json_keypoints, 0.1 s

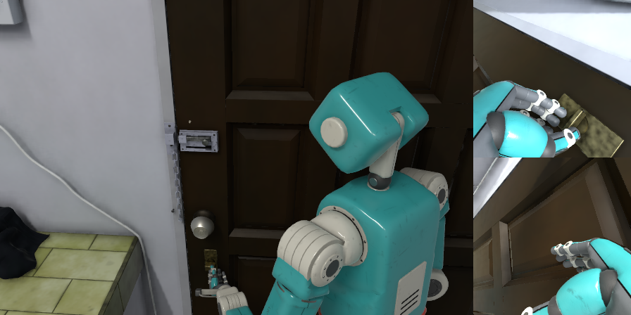R 207 -11 718, 0 0 -100, 100 0 0, 63, tips 10 -8 81, 14 69 82, 3 70 83, -8 70 80, -19 69 68. L 388 126 766, 88 -39 27, -31 -3 95, 12, tips 13 -17 82, 14 -39 83, 3 -38 82, -8 -35 81, -19 -36 72. Camera -279 529 1523, 71 -52 -47, -59 -81 -1
{"right": {"points": [207.5, -10.8, 838.3, 165.5, -11.0, 718.4, 248.9, -11.0, 718.2], "thumb": [9.8, -7.6, 81.3], "index": [13.9, 69.4, 82.1], "middle": [2.6, 69.8, 82.7], "ring": [-8.3, 70.1, 80.3], "little": [-18.6, 68.6, 67.6]}, "left": {"points": [282.1, 172.8, 733.5, 382.9, 126.0, 781.5, 392.7, 126.8, 751.1], "thumb": [13.2, -16.9, 82.0], "index": [14.1, -39.2, 82.9], "middle": [2.6, -38.2, 81.9], "ring": [-8.4, -34.7, 80.5], "little": [-18.6, -35.8, 72.3]}}

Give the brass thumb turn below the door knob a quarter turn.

{"right": {"points": [207.2, -10.6, 838.2, 165.3, -10.8, 718.3, 248.7, -10.8, 718.1]}, "left": {"points": [262.4, 193.8, 733.3, 359.1, 149.7, 793.5, 372.6, 144.2, 750.9], "thumb": [10.2, -12.9, 82.1], "index": [14.1, -46.9, 82.9], "middle": [2.6, -46.4, 82.8], "ring": [-8.2, -47.0, 80.2], "little": [-18.6, -47.8, 72.3]}}
